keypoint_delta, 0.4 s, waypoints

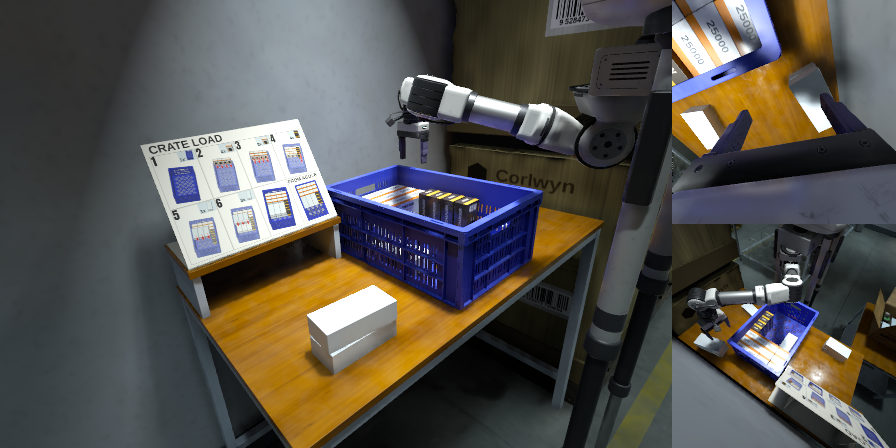R 245 295 1251, 0 100 0, -51 0 86, 96. Base. Camera 1327, -3 39 92, 100 9 0

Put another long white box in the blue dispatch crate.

R528590598531502528468500473 B500500500
